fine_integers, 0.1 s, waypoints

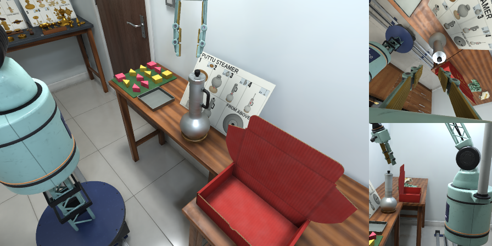R 566 -285 417, -32 -28 -91, 65 -76 1, 57. Camera 66 -814 744, 50 54 -68, 74 -67 1
56637,-28529,41730,27491,10041,-5998,5692

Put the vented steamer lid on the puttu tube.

54171,-27159,43700,27498,10088,-6148,8987
